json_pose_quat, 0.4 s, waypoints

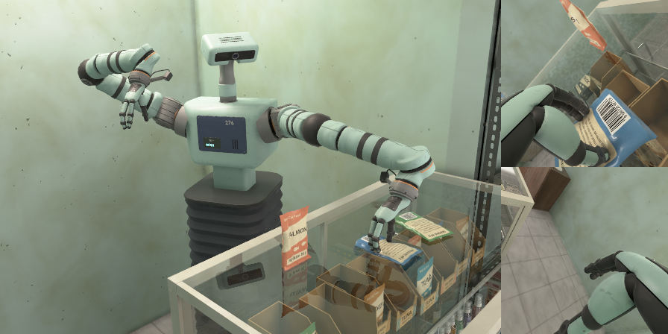R 371 -137 253, 0 0 -100, 100 0 0, 81, tips 13 -10 103, 18 89 104, 3 90 105. L 494 596 21, 1 -3 -100, -90 44 -2, 49, tips 12 -9 104, 18 -71 105, 3 -71 105. Camera 1504 662 530, -89 -34 -31, -35 94 -3
{"right": {"position": [0.371, -0.137, 0.253], "rotation": [0.001, -0.707, -0.707, 0.001], "gripper": 0.081, "thumb": [0.013, -0.010, 0.103], "index": [0.018, 0.089, 0.104], "middle": [0.003, 0.090, 0.105]}, "left": {"position": [0.494, 0.596, 0.021], "rotation": [0.002, 0.530, -0.848, 0.014], "gripper": 0.049, "thumb": [0.012, -0.009, 0.104], "index": [0.018, -0.071, 0.105], "middle": [0.003, -0.071, 0.105]}}

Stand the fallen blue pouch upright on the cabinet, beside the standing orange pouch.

{"right": {"position": [0.372, -0.137, 0.253]}, "left": {"position": [0.474, 0.555, 0.020], "rotation": [0.054, 0.526, -0.847, 0.061], "gripper": 0.050, "thumb": [0.012, -0.008, 0.104]}}
